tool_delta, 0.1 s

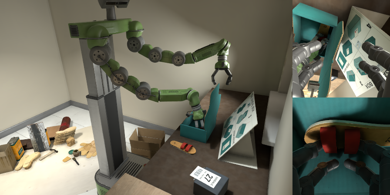R 351 727 1091, 35 91 -22, 54 0 84, 39, tips 19 -31 145, 18 23 144, -18 12 143, -18 -12 143. L 489 470 1264, -8 93 -37, 98 0 -22, 64, tips 18 40 147, 18 -40 147, -18 -40 147, -18 40 147. Base. Camera 768, -2 40 92, 100 5 0

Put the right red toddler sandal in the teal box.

R502499503499501500517t500489501i500512502m500515502r500485502 L500500500500500500501t500500500i500499500m500499500r500501500 B500500500
